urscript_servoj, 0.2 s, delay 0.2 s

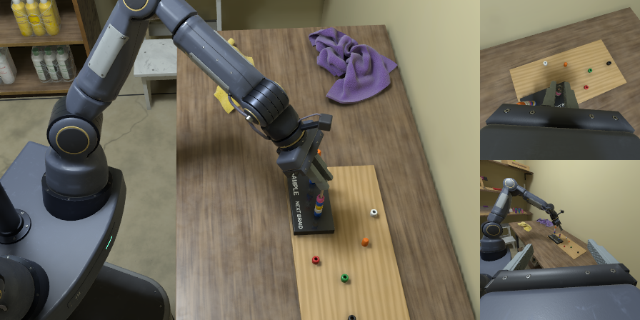R joints -75 -47 -60 88 11 78 100, 359 -314 394, 34 93 -14, 92 -29 27, 110. L joints 26 25 35 93 126 -37 29, 606 259 161, 61 -2 -79, -4 -100 0, 15. Torso joints 469. Base. Camera 691 -465 1176, -21 56 -80, 94 35 0
servoj([-1.3069, -0.8189, -1.0475, 1.5410, 0.1889, 1.3670, 1.7428]) # right
rq_move(0) # right
servoj([0.4538, 0.4408, 0.6071, 1.6284, 2.1949, -0.6440, 0.5024]) # left
rq_move(221) # left
set_torso([0.469])
set_base([0.000, 0.000, 0.0000])

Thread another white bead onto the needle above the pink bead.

servoj([0.4547, 0.4447, 0.6011, 1.6357, 2.1858, -0.6322, 0.5087]) # left
rq_move(234) # left
set_base([0.000, 0.000, -0.0004])
